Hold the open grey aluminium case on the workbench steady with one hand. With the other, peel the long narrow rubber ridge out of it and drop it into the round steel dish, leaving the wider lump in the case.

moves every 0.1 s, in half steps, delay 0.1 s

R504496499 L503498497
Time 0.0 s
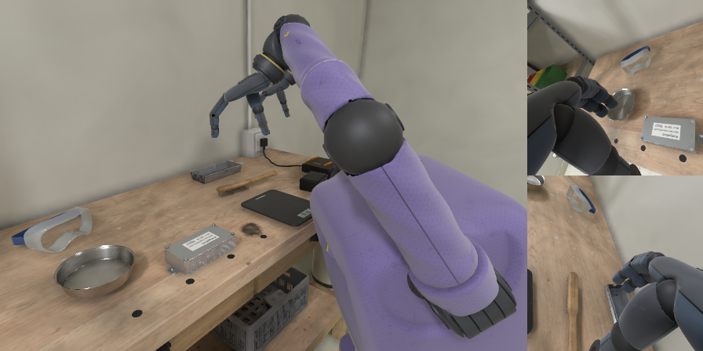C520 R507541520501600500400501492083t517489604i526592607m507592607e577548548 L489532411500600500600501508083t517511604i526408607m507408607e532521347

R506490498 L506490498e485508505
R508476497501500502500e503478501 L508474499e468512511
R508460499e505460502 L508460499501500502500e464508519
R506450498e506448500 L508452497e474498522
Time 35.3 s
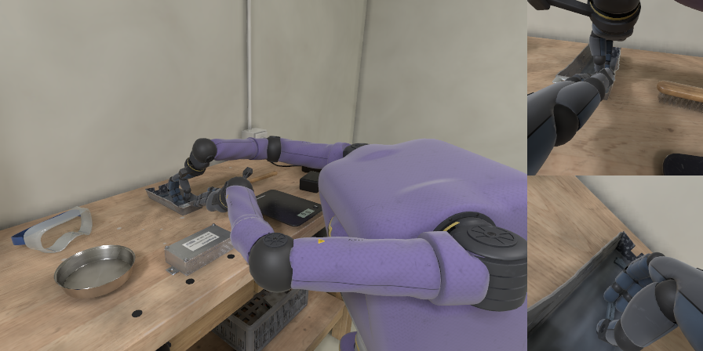C520 R434605487499600500420500560016t517526604i526557605m507557605e510572524 L473602469521571567596498472027t551412564i526370584m507370584e508576360

hold
Ri500497500m500499501 Lm500500499
Rt500502500
Ri500496499 Li500504504m500501500
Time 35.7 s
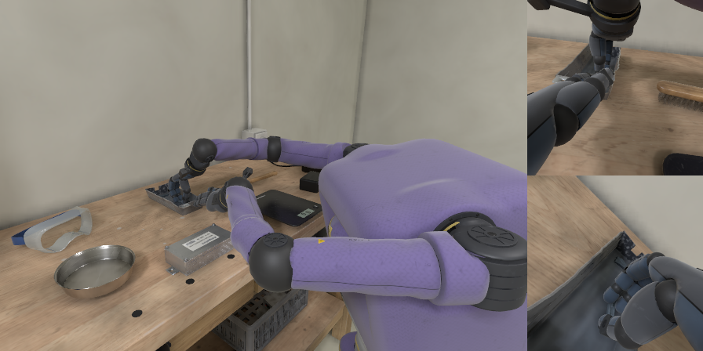C520 R434605486499600500420500560013t518528605i526556606m507556606e510572524 L473602469522571567596498471027t551412564i526370584m507370584e508576360

Rt500503499i500496499m500498500 Li500504504
Li500505505m500500501
hold
Rt500503499i500496499 Lm500500501
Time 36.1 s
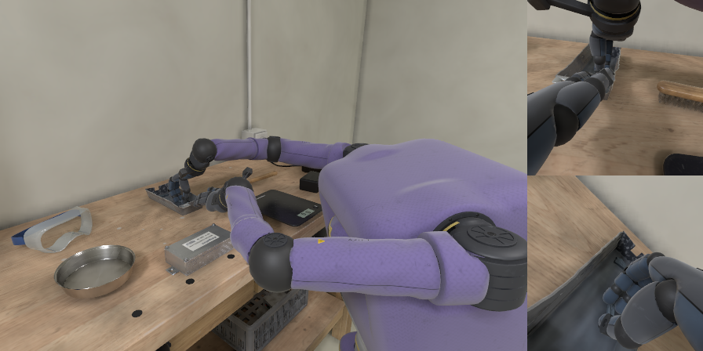C520 R434605487499600500420499560011t518528604i526555606m507555606e510572524 L473602469521571567596498471026t551412564i526370584m507370584e508576360

hold
Li500504504
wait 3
Lm500500499
R504504499
R503496497 Li500503503m500499499
R503488497
R503476497
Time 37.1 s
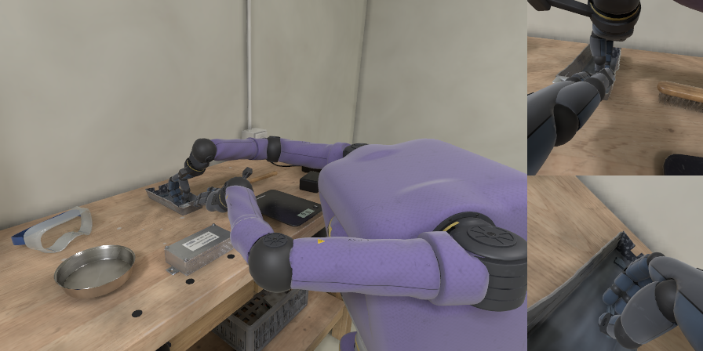C520 R434605487500600500420500560009t518529604i526554605m507554605e510572524 L472602469521571567596498472026t551412564i526371584m507371584e508576360

R501466496t499500501i500499500 Li500504504
R499462496 Lm500500501
R499466496
R501474497t499501500i500498500m500500501 Li500504504
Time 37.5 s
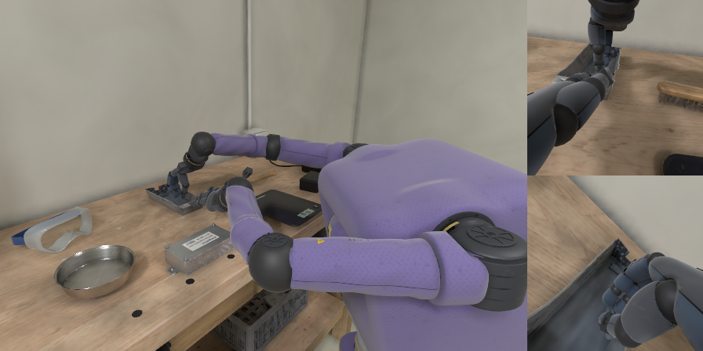C520 R434598486500600500420500560008t518530605i526554605m507554605e509569522 L473602469521571567596498472026t551412564i526370585m507370585e508576360

R501482497
R501490497
Rt499502499i500497499m500499500
hold
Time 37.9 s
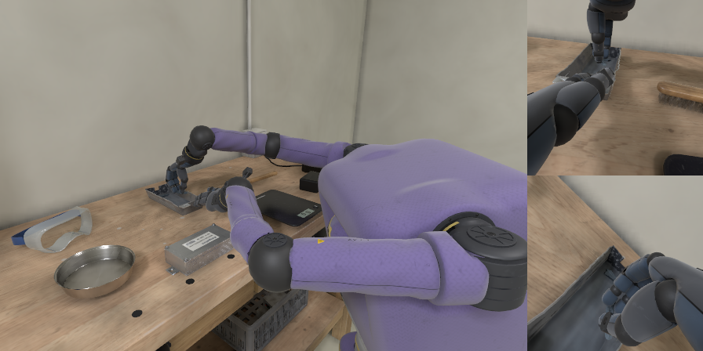C520 R434596486500600500420501560008t518530605i526553606m507553606e509568522 L473602469521571567596498472026t551412564i526370585m507370585e508576360

hold
R502494499 L509498495
R502492499 L512494492
R503486497 L519484487m500500499
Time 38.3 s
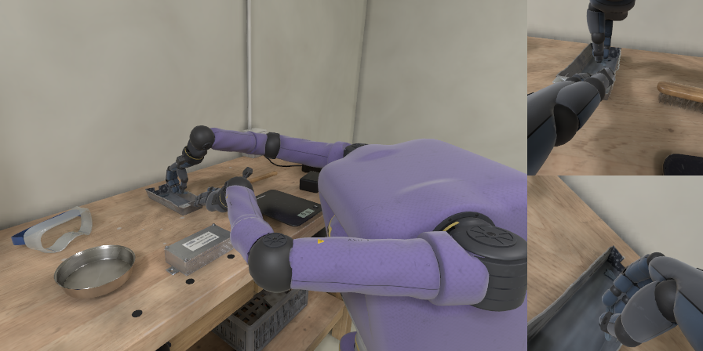C520 R434595486500600499420501560007t518530604i526553606m507553606e509568522 L473602469522572566596497472026t551412564i526371585m507371585e507575359

R503482497503500501500 L524472483i500503503
R504480499e498486494 L533456478i500501500e498474475
R504480499 L537446472i500499499e499468466
R504476499 L542440462i500499498e500466462
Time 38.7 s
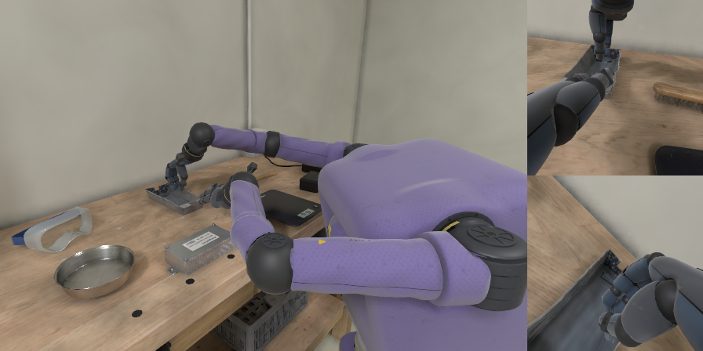C520 R434592486500600500420500560007t518530604i526553606m507553606e509566521 L478595465522572566596496472025t551412564i526371586m507371586e507570354

R501478497 L541440454498500501500
R501478496 L536442439492500503500
R501478489500498500500 L532448428489500504500
R500482477501494502500 L523460414487498506500
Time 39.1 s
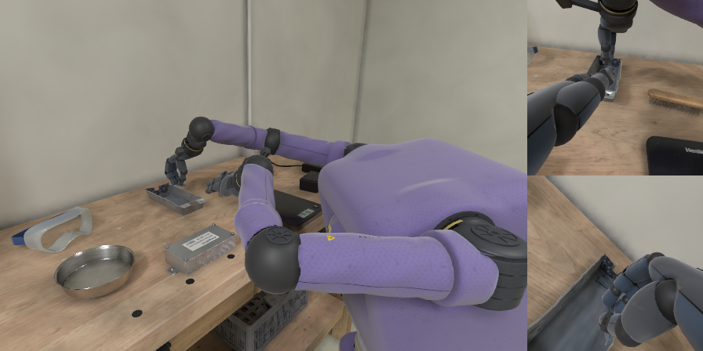C520 R434588485500600500420500560007t518530604i526553606m507553606e508564520 L486584453521574564596497472026t551412564i526370585m507370585e508562342

R497486461501490504500 L517470403486498507500e520466423
R493490443500486506500 L514474400483498506500e526464421
R490494427501482508500 L514474400481498507500
R489498419501480510500 L514476400481500507500
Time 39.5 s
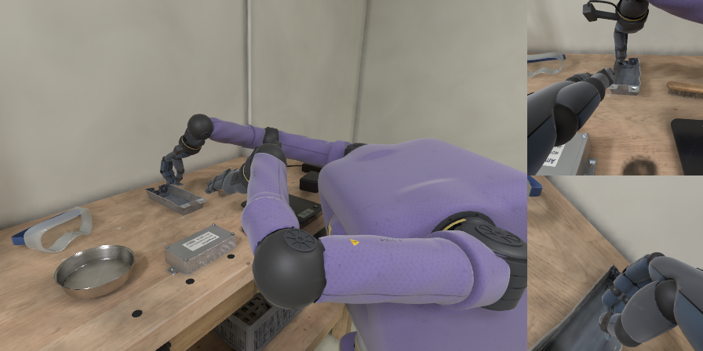C520 R432586476497600500415497553007t518530604i526553606m507553606e505563515 L489578433515582555597499475026t551412564i526370585m507370585e513555325

R490498415501480510500 L513476398481500507500
R490498415503480509500 L513476398481498507500
R487496413503478509500e480496448 L514474400481498507500e549480434
R488498415501478508500e482496449 L515476402481498507500e554482435
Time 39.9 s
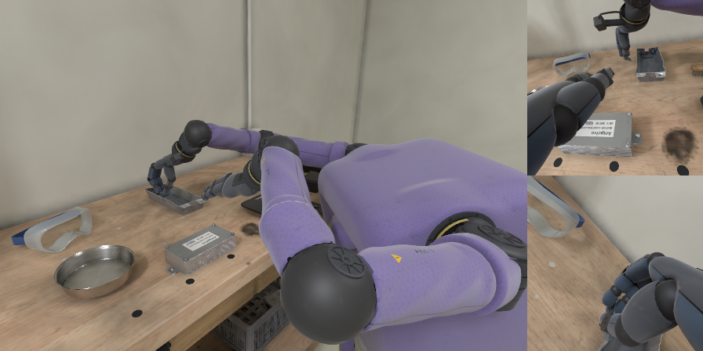C520 R429586460490600501409491541007t518530604i526553606m507553606e502564507 L491574413511589545597501476026t551412564i526370585m507370585e520552313

R490496415501478508500e487500450 L513476402481498507500
R490498415501478510500e485502444 L512476401481498507500
R488498415501478510500 L514476400481498507500
R488498417501480510500 L514476400482498508500
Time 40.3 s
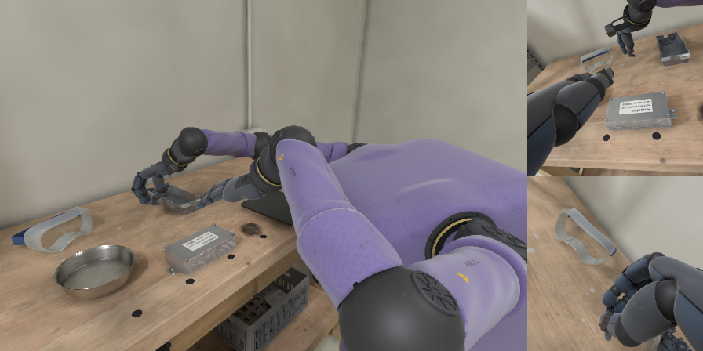C520 R425586439483599501404483523007t518530604i526553606m507553606e498563493 L493568388504595531597503477026t551412564i526370585m507370585e535548296

R488498417501480510500 L513474402482498508500
R488498417501478510500 L513476402483498506500
R488498417501478510500 L513476402483498506500
R488496417501478510500e501498434 L513476402481498507500
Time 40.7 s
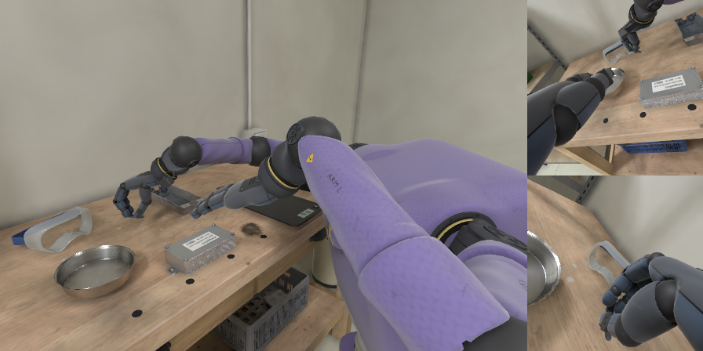C520 R421586423477597499403477509007t518530604i526553606m507553606e496564484 L495564368499598520597506478026t551412564i526370585m507370585e544550288

R488496417501478510500e504496431 L513476404481498507500
R488496417499480511500t499502500i500497499m500499500e506500426 L513480415483498506500
R489500419499480509500t500503500e507502421 L509484429487498505500
R490498429501482508500t500504499i500496499e513494428 L506486451491498503500
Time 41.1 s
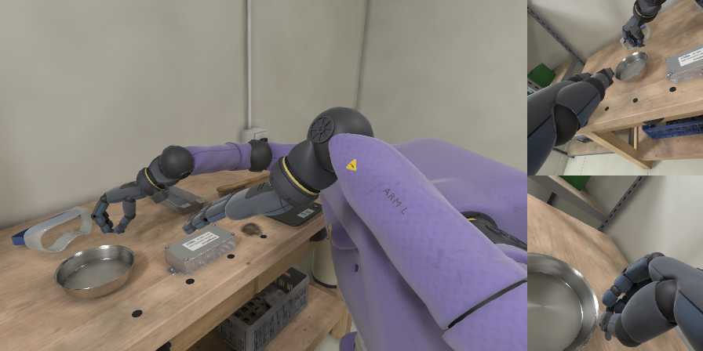C520 R417586401470595496405470491007t518530605i526552606m507552606e497563465 L497560345493600506597508479026t551412564i526370585m507370585e559553280

R491496442501484508500m500499500e516492435 L507490470492500503500
R494494460500488506500t499504499i500496499m500498500 L504492488
R498498475499492504500t499502500i500497499m500499500
R501498489t499501500i500498499
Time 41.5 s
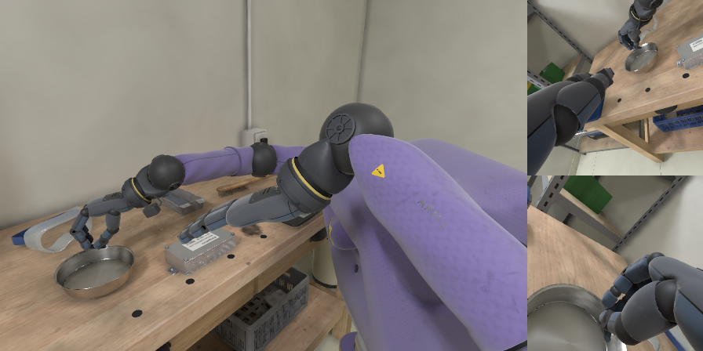C520 R415586390467594494408466481004t519532604i526551606m507551606e500562456 L498558339491600502597509479026t551412564i526370585m507370585e562554279

Ri500498499
Rt498502500m500499500
hold
L503498501
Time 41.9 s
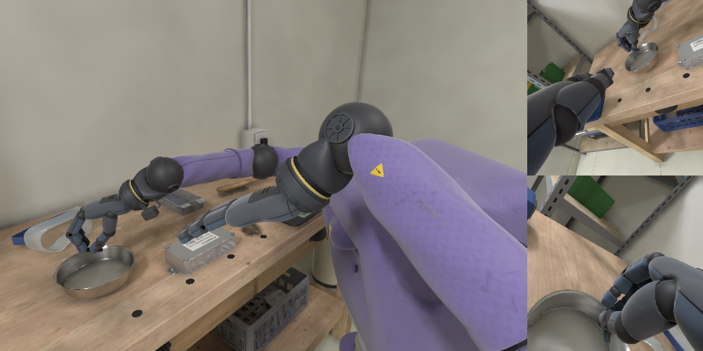C520 R415586388466594493408466480003t519532605i526551606m507551606e500562454 L497558339491600502597509479026t551412564i526370585m507370585e561554279

hold
Ri500497499m500498500
R505496507
hold
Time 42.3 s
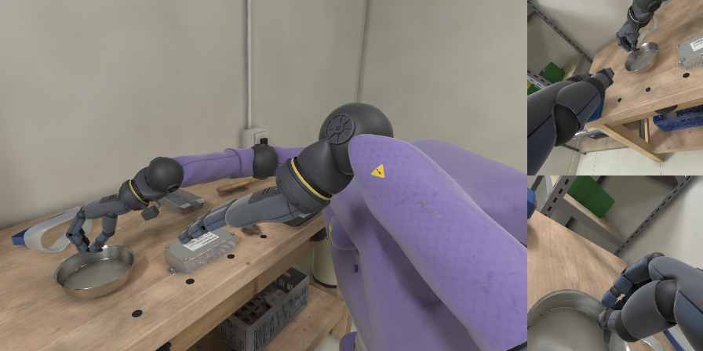C520 R415586389466594493408466480003t519532605i526551606m507551606e500562455 L497558339491600502597509479026t551412564i526370585m507370585e562554279

hold
Rt498503499i500496499
hold
R503500503
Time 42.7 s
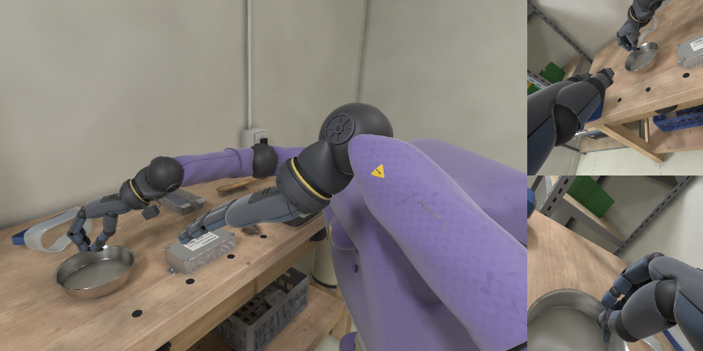C520 R415586389466594493408465480003t519532605i526550606m507550606e500562455 L497558339491600502597509479026t551412564i526370585m507370585e562554279

R504504505
R503512508
R501520510
R503528508
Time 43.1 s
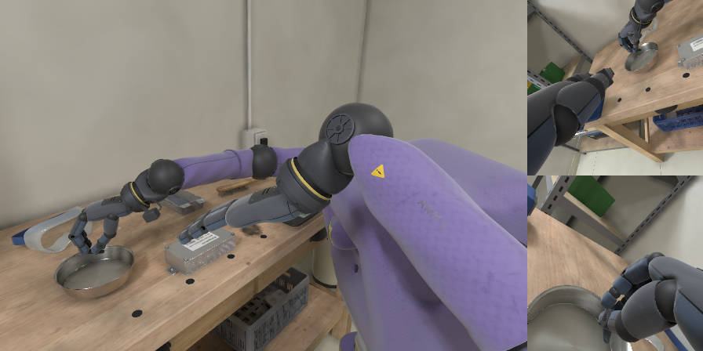C520 R415588390466594493408465480003t519532605i526550607m507550607e499563456 L497558339491600502597509479026t551412564i526370585m507370585e562554279

R503532508
R503534508
R503530508
R504522505
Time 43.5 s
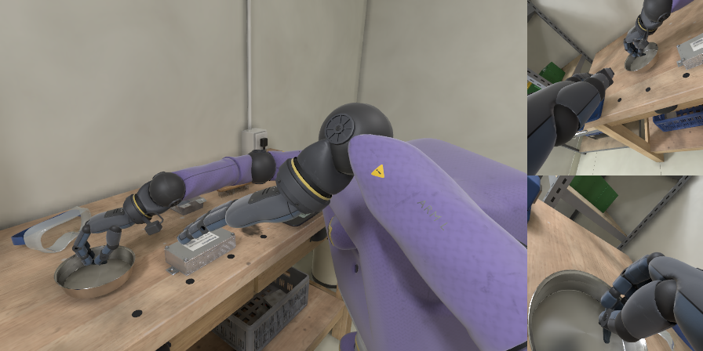C520 R414597391466594493408465480003t519532605i526550607m507550607e498568458 L497558339491600502597509479026t551412564i526370585m507370585e562554279

R503512503
R503508503
hold
hold
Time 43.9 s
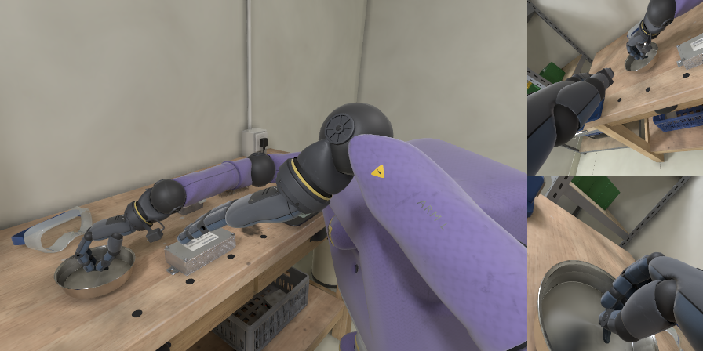C520 R414599391466594493408465480003t519532605i526550607m507550607e498569459 L497558339491600502597509479026t551412564i526370585m507370585e562554279

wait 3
Rm500498499
Ri500497499
Rt498502499i500498499m500499499
Rt498499500i500500499m500501500
Rt498496500i500502500m500502500
Rt498495500i500503500m500503500
hold
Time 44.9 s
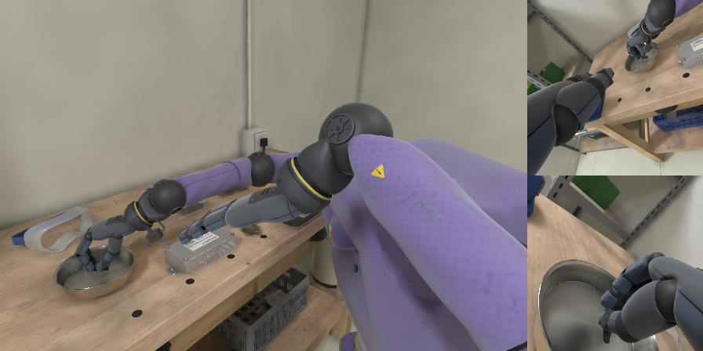C520 R414599391466594493408465480005t518531605i526551606m507551606e498569459 L497558339491600502597509479026t551412564i526370585m507370585e562554279

Rt499496500i500503500m500503500
Rt499494500i500506500m500506500
Ri500505500m500505500
hold
